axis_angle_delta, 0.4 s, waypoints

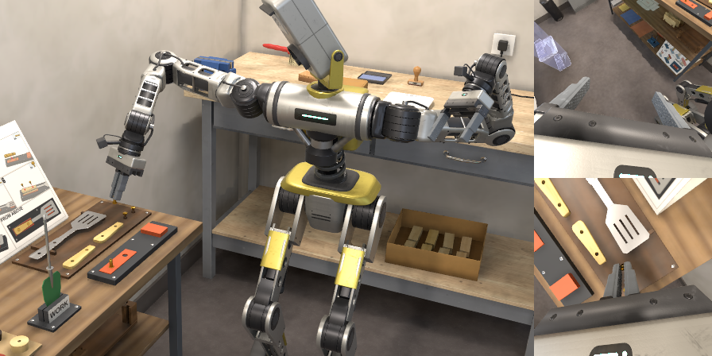R 363 -477 76, 37 -15 -92, -39 -92 0, 7. L 192 366 339, 68 -29 -68, -62 -72 -32, 110. Base. Camera 1888 572 960, -85 -34 -41, -38 92 3

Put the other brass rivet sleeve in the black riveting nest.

right position: 11.8 9.5 0.3; rotation: 0.02 -0.01 1.00 10.1; gripper: 0.0
left position: 0.0 0.0 0.0
base: 0.0 0.0 0.0
